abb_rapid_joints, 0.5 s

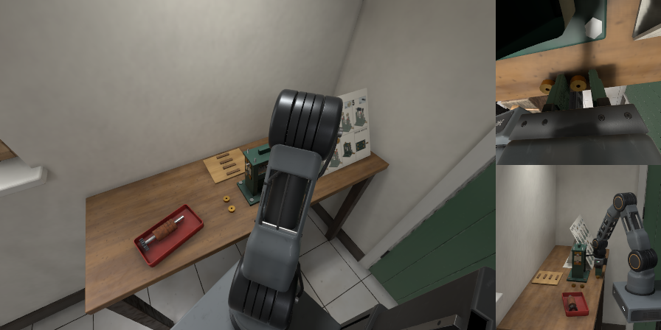R joints 65 25 127 0 28 -47, 210 -320 779, 0 0 -100, -31 -95 0, 35. Torso joints 414. Base. Head -45 46. Camera -3 109 1443, 49 -49 -72, -71 -70 0
MoveAbsJ [64.9,24.7,127.2,0.0,28.3,-46.8], vmax, fine, tool0;
g_MoveTo 34.9;
Set_torso [413.7];
Set_base [0.0,0.0,0.0];
Set_head [-45.2,45.9];

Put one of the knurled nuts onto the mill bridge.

MoveAbsJ [64.7,25.2,127.3,-1.0,27.6,-45.8], vmax, fine, tool0;
g_MoveTo 0.0;
